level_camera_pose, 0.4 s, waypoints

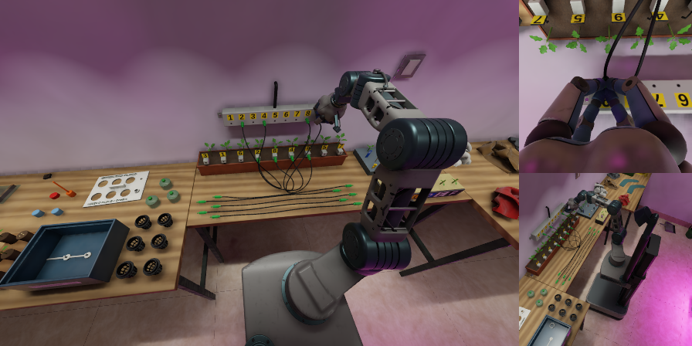R 273 435 690, -5 81 59, -75 -42 52, 1, tips 0 -13 160, 14 0 160, 0 7 158, -9 0 158. Base. Head -8 50. Camera 726, 0 76 64, 100 0 0
R568609423495581559425458552001t500500500i500500500m500500500r500500500 B500500500 E500500

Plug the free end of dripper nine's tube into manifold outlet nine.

R568609423495580559425458551000t500530481i459500470m500465473r536500472
